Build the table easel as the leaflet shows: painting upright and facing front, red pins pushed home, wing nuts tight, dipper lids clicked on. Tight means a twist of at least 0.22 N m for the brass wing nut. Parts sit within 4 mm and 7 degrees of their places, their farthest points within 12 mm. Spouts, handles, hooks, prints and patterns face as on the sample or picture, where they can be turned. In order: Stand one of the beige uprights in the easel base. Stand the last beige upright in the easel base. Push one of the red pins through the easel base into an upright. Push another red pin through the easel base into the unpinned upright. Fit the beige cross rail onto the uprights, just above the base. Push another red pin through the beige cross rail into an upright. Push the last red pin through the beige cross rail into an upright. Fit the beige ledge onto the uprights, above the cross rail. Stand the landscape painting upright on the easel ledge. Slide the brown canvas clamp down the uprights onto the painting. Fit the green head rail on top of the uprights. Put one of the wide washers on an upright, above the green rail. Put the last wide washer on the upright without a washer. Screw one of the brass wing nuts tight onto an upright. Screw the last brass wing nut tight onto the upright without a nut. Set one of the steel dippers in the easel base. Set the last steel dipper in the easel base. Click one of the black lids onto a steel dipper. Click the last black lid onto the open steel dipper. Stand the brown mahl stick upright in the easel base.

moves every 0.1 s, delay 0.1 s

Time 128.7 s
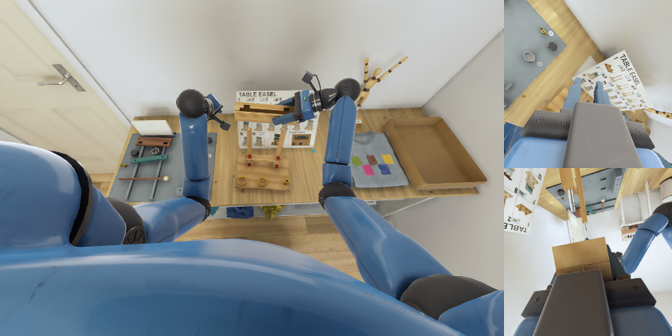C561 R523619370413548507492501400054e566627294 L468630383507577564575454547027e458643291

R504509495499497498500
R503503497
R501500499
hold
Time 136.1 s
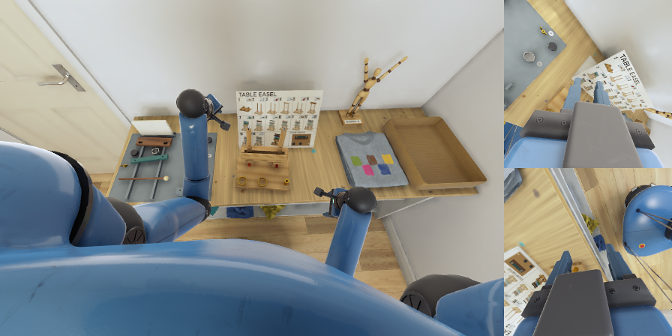C561 R580677304503597524478524405066e554649220 L468630383507577564575454547027e458643292

hold
hold
hold
R500500500
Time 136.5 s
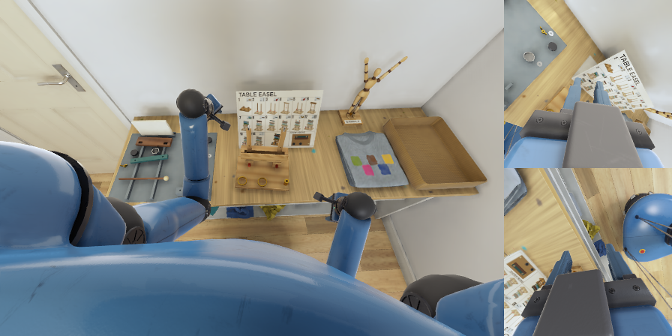C561 R581677301508597524478525406066e553648216 L468630383507577564575454547027e458643291

hold
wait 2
R500501501
hold
R500500500
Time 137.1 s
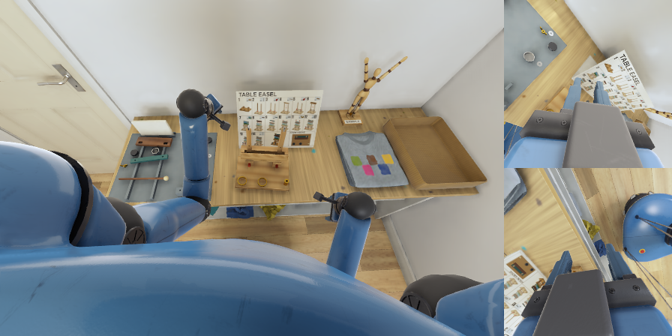C561 R581677301508597524478525406066e554648216 L468630383507577564575454547027e458643292

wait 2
B499504497
B498511493
B496520489
B494528485
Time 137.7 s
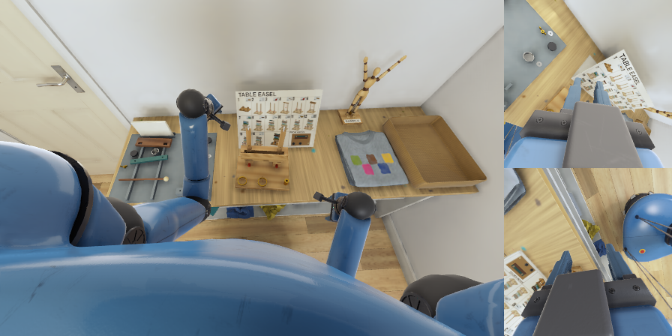C561 R581677301507597524478525406066e552648216 L467630383507577564575454547027e456643292

B493536481
B492541478
B491545475
B491548473
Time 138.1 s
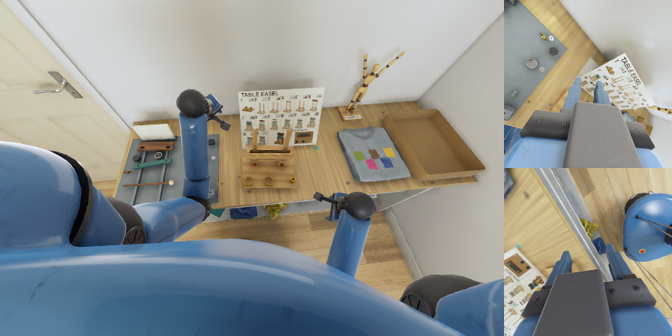C561 R581677301508597524478525406066e553648217 L468630383507577564575454547027e458643292

B491550472
B490551472
B490550473
B491548474
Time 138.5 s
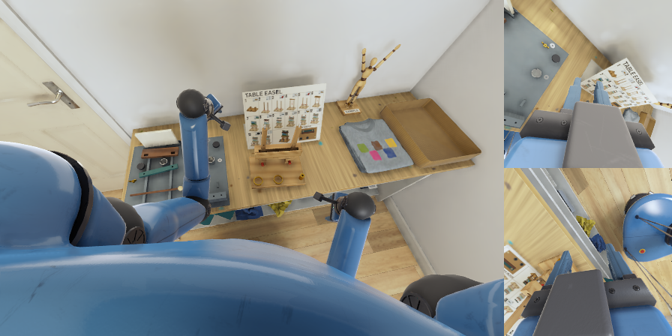C561 R581677301508597524478525406066e553648216 L468630383507577564575454547027e458643291

B492544475
B492539477
B493534481
B495527485
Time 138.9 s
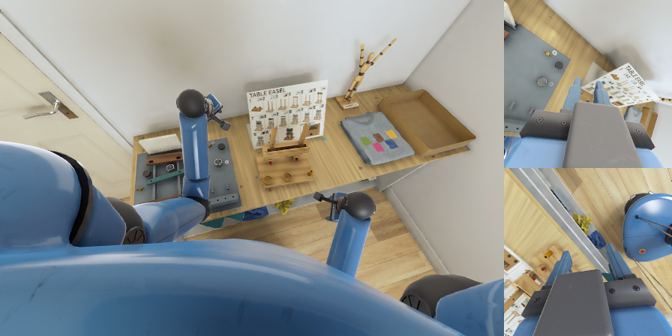C561 R582677301508597524478525406066e554648216 L468630383507577564575454547027e459643292

B496519489
B497511494
hold
hold
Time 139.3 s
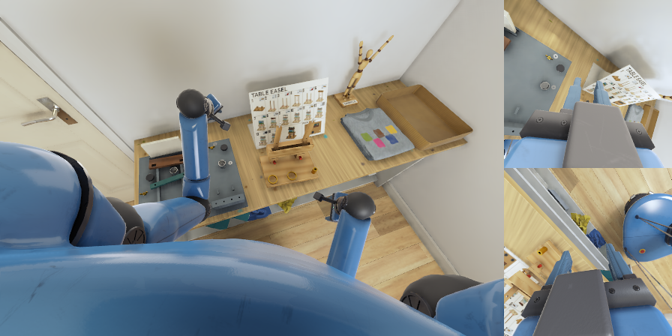C561 R582677301508597524478525406066e555648216 L468630383507577564575454547027e459643291

hold
hold
hold
hold
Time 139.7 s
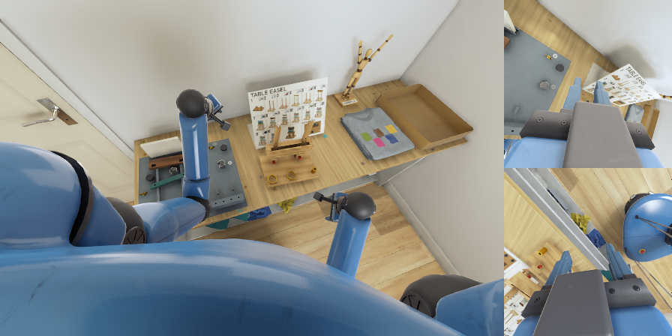C561 R581677301507597524478525406066e553648216 L468630383507577564575454547027e457643292

hold
hold
hold
L496502500499498500507
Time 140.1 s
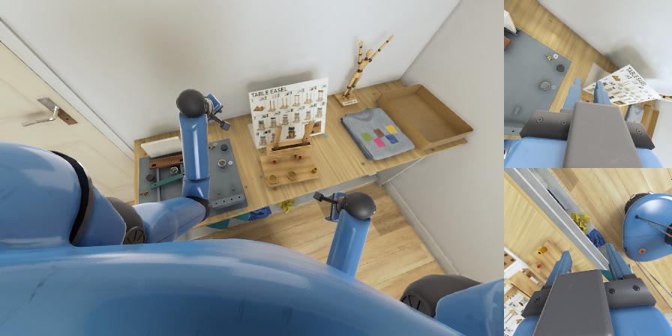C561 R581677301508597524478525406066e554648216 L468630383507577564575454547027e458643292

L490505501498496500500
L481509502496493499500
L474513502494489499500
L468517503493486499500
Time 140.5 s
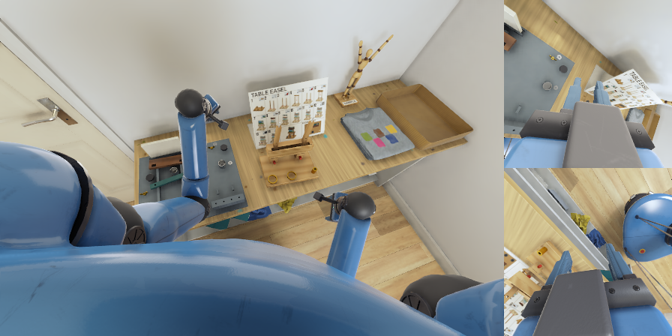C561 R581677301508597524478525406066e553648216 L463632384503579562572455553027e457643292

L465518504493485499500
L463518504492484500500
L463518503492484500500
L463519503493484499500
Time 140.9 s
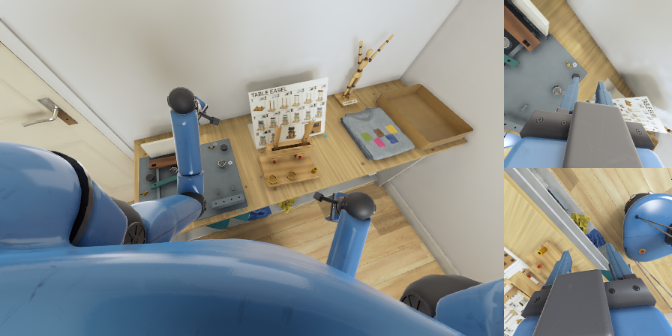C561 R581677301508597524478525406066e554648216 L450639385493584553559460570034e454642294

L463519503493484499500
L463519502492484499500
L464520501492484499500
L464521500493484500500
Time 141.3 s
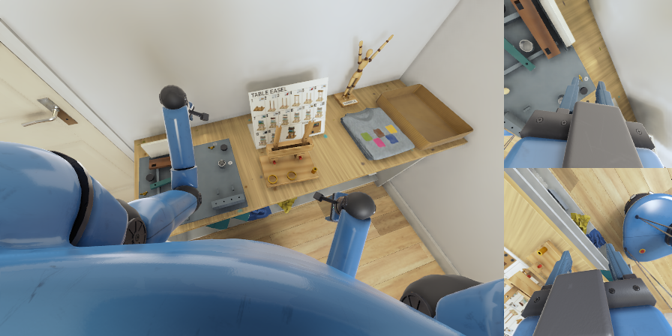C561 R581677301508597524478525406066e554648216 L434647386483590540539469587034e449640298

L464521500493485500500
L464520500493485499500
L465519501492484499500
L465518501492484500500
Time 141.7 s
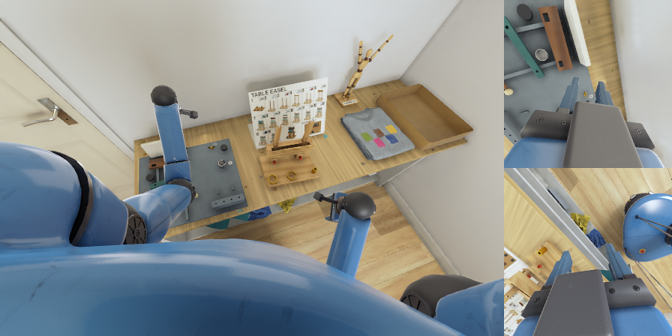C561 R581677301508597524478525406066e553648216 L416658387476595522514480597034e444637303

L465516500493484500500
L465513500493484499500
L465511500493485499500
L469515499494487500500
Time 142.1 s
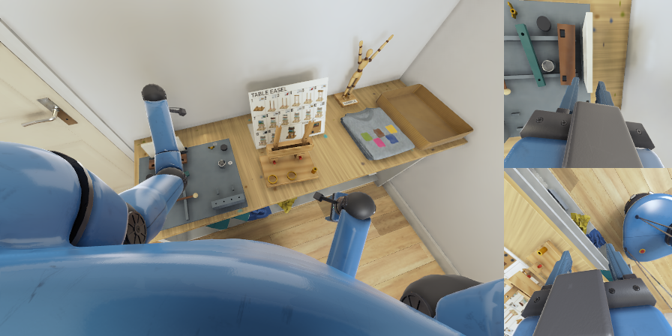C561 R581677301508597524478525406066e554648216 L400665387474596504489492599034e438631310

L476519498496489500500
L486517499498493500500
L494513500
L499507499500500500500
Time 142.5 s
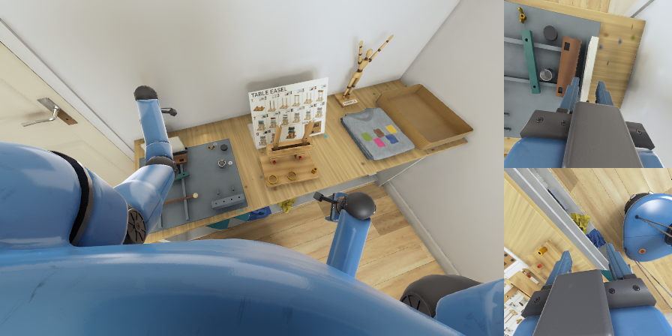C561 R581677301508597524478525406066e554648216 L390673386475597493473500596034e432625316

L501502499
hold
hold
L500504500
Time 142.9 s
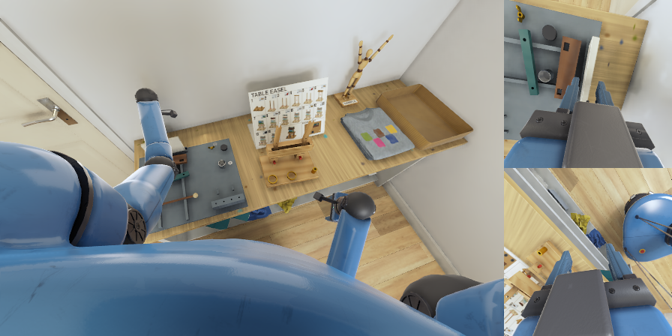C561 R581677301508597524478525406066e554648216 L389675386475597493472500596034e432625316

L500510500
L500516501
L500519501
L500516500
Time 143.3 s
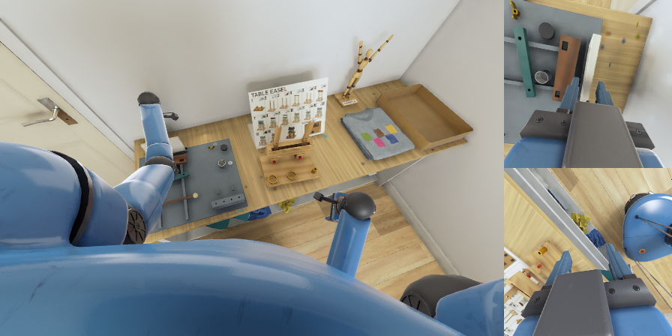C561 R581677301508597524478525406066e554648216 L389680387475597493473500596034e432625316

L500512500
L500507500
hold
hold
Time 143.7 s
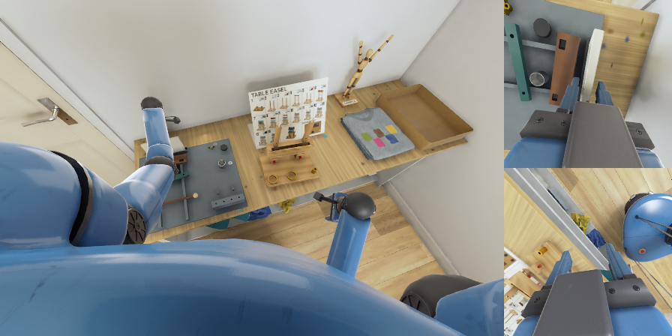C561 R581677301508597524478525406066e554648216 L389685387475597493473500596034e432625316

L500500500500500500466
hold
hold
hold
hold
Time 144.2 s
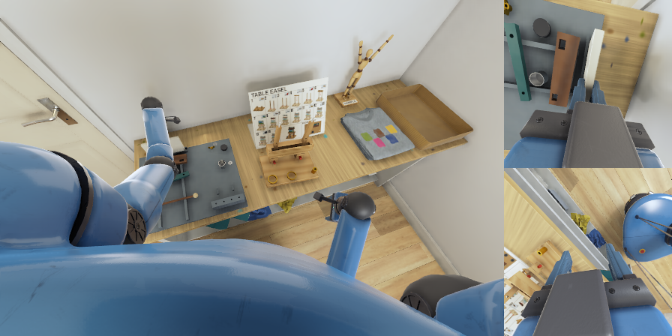C561 R581677301508597524478525406066e554648216 L389685387475597493473500596014e432625316

hold
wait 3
L500493499
L500485499
L501475500500501500500
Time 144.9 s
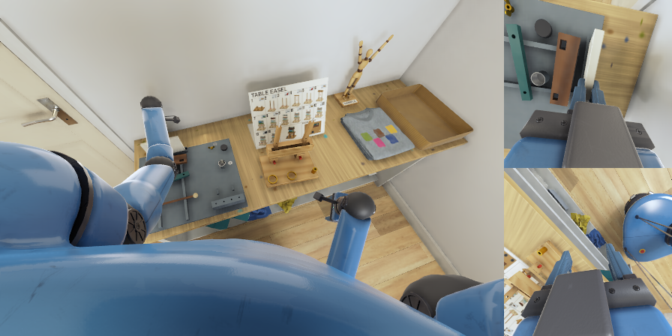C561 R581677301508597524478525406066e554648216 L389683386475597493473500596013e432625315

L505469500500503500500
L514474499502509500500
L523485497503514501500
L529493494504517501500
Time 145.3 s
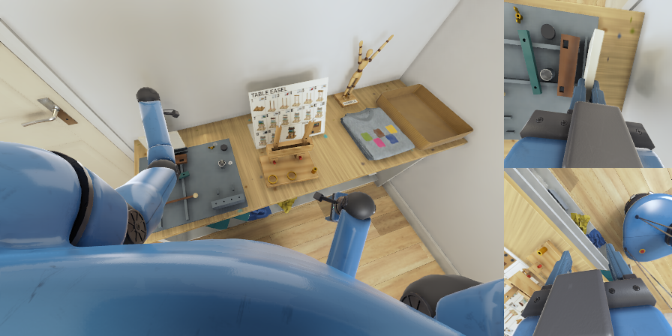C561 R581677301508597524478525406066e554648216 L392673386475597496479498598013e434627314

L531497493504518501500
L531498491503519501500
L532498490503519501500
L533497488503519501500
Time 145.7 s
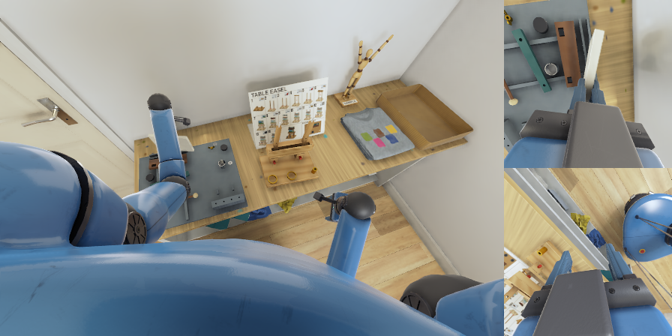C561 R581677301508597524478525406066e554648216 L407670383474596511510492599013e441636304

L533496487503518501500
L534494485502518501500
L534493484502519501500
L534492483502519502500
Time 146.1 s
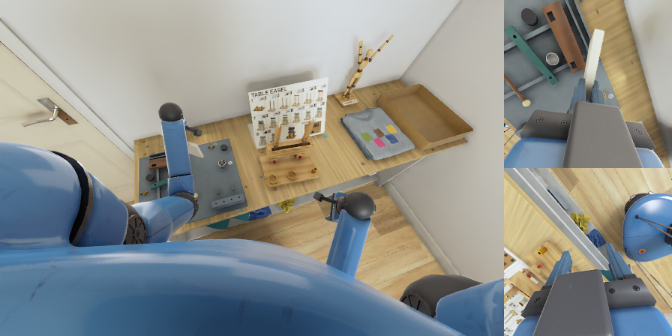C561 R581677301508597524478525406066e554648216 L422668377477595522538488592013e447643292

L534492483502519502500
L535491482502519501500
L535490482501519500500
L534490482501519501500
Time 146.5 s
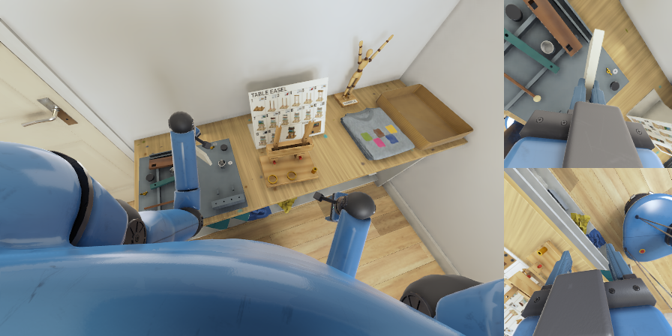C561 R581677301508597524478525406066e554648216 L438664369482593531564487576013e452647281

L534491482502518501500
L534491483502518500500
L534490484502519500500
L534491484502519501500
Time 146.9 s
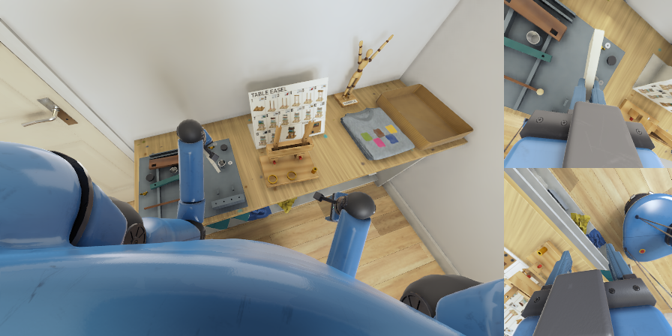C561 R581677301508597524478525406066e554648216 L451661362490592537580486558013e454649273

L533492485503519500500
L533492486504519499500
L534492487504518499500
L534493487505518499500
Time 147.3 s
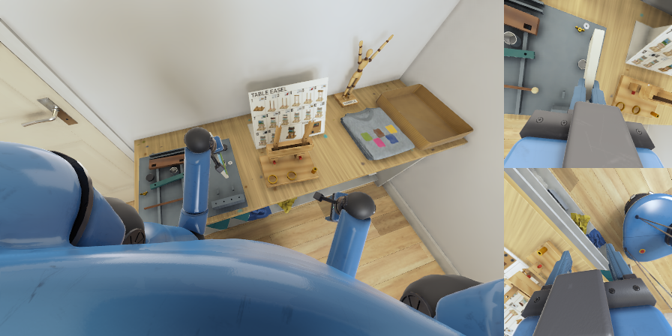C561 R581677301508597524478525406066e554648216 L466657356501590543594484531013e455650265

L533493488505518499500
L534493489505518499500
L534492490506518498500
L535493490506518497500
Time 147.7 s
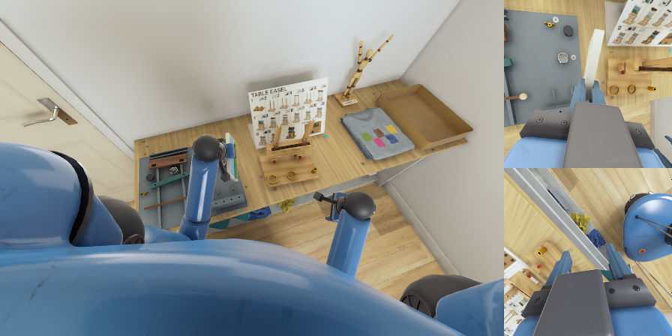C561 R581677301508597524478525406066e554648216 L483654350516586548598482500013e455650260

L535494490506518497500
L535494491507518498500
L536495492507518498500
L537496494506518498500
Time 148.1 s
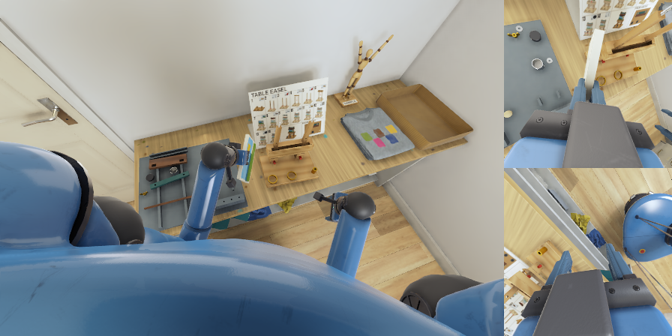C561 R581677301508597524478525406066e554648216 L498651346532580550594480471013e454650257

L537497496505519499500
L538499499505519500500
L538501502504518501500
L538503505504518503500
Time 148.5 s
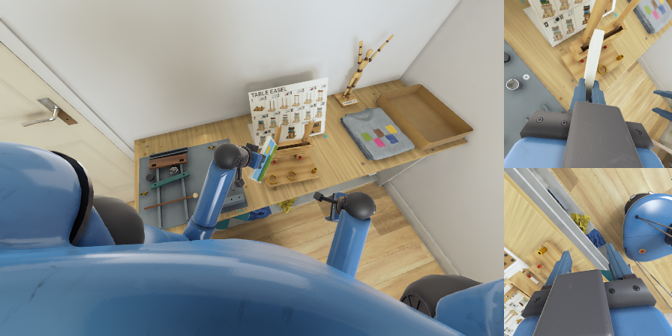C561 R581677301508597524478525406066e554648216 L513650344545577546583482447013e455650259

L538504509503518505500
L536504513502518507500
L534504516501517508500
L531502518500516509500
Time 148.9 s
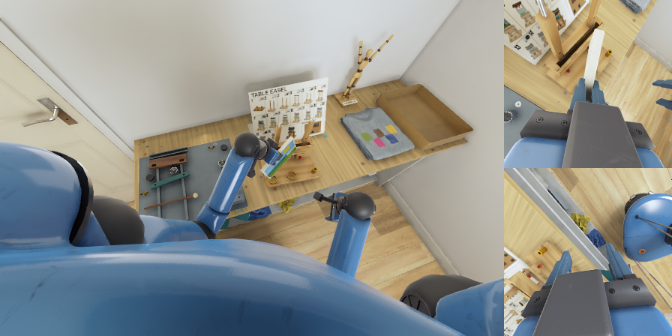C561 R581677301508597524478525406066e554648216 L530652348551579536566491426013e463649271

L528499520499515510500
L524496522499515511500
L521493522498514512500
L518489522497514512500
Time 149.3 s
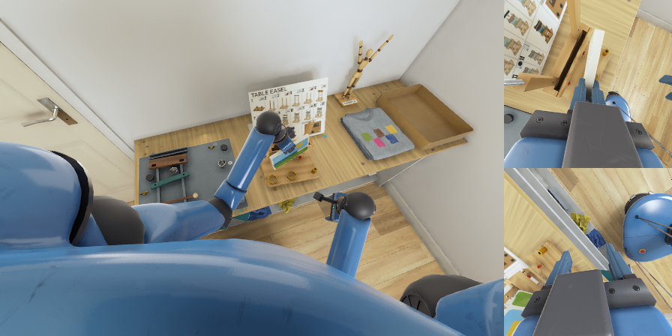C561 R581677301508597524478525406066e554648216 L544652358543588521545500411013e476642287

L516486523497514512500
L511485524497513511500
L507487523496511510500
L502494520497507507500
